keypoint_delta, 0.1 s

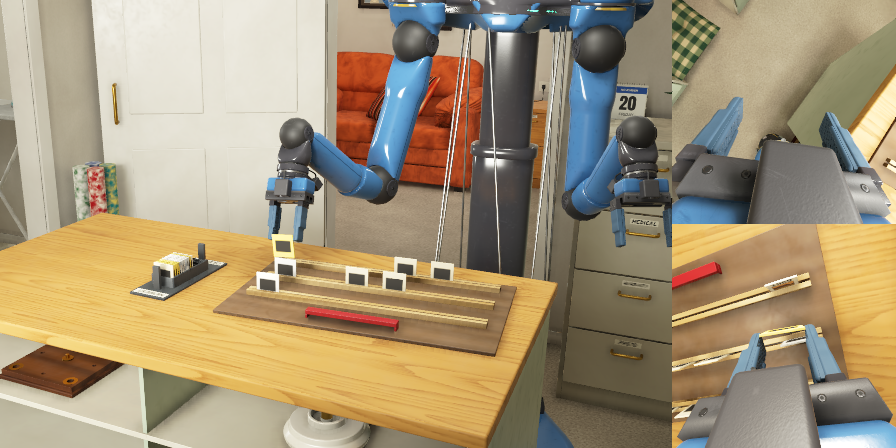R -103 514 1572, -9 90 -43, -91 10 39, 49. L 626 482 1464, 2 88 -48, -100 0 -5, 94. Base. Camera 629, 0 30 96, 100 -1 0

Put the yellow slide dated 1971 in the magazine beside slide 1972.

R447500516497499499507500496 L500500500 B500500500
